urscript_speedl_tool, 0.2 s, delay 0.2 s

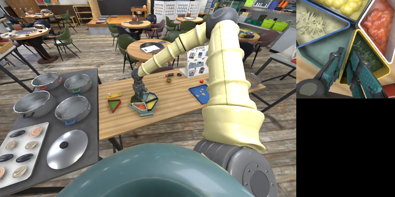R -74 634 574, -1 100 -1, -81 -1 -58, 18. Camera 685, 0 75 66, 100 0 0

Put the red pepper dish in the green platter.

speedl(in_tool([-0.020, 0.041, -0.121, -0.01, -0.01, -0.23]), a=5)
rq_move(214)
